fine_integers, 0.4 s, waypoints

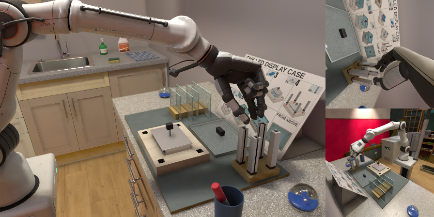R 770 -233 1106, 15 -59 -79, 95 30 -4, 31, tips 22 41 177, 34 93 178, 9 93 178, -14 57 94, -31 55 84. Base. Camera 333 -742 1430, 29 86 -42, 94 -35 -6
77043,-23279,110605,15103,20870,-5637,3085,2172,4054,17657,3376,9251,17809,950,9288,17842,-1385,5730,9367,-3061,5543,8427,0,0,0

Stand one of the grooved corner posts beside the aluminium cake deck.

81892,-27898,110349,18019,17893,-6856,3107,2197,4028,17659,3376,9309,17807,948,9293,17838,-1388,5735,9367,-3049,5540,8467,-10,-3,-1
